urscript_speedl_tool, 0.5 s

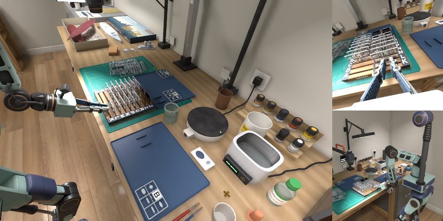R -248 500 538, 74 50 45, 53 0 -85, 14. Base. Camera 1338, 4 68 73, 100 -6 0

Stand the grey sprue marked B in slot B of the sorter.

speedl(in_tool([0.008, 0.103, -0.013, -0.14, -0.64, -0.02]), a=5)
rq_move(229)
set_base([0.000, 0.000, 0.000])
